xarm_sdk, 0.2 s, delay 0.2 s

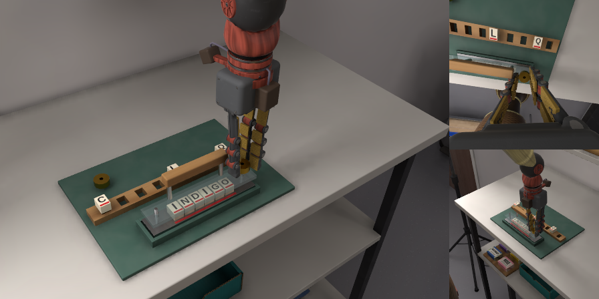R 563 -11 76, 0 0 -100, 30 -95 0, 26. Camera 69 340 597, 65 -42 -64, -52 -86 3
arm.set_servo_cartesian([562.6, -11.3, 76.5, 180.0, 0.0, 17.3])
arm.set_gripper_position(169)

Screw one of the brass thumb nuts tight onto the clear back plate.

arm.set_servo_cartesian([562.2, -11.6, 76.4, 180.0, 0.1, 43.6])
arm.set_gripper_position(262)
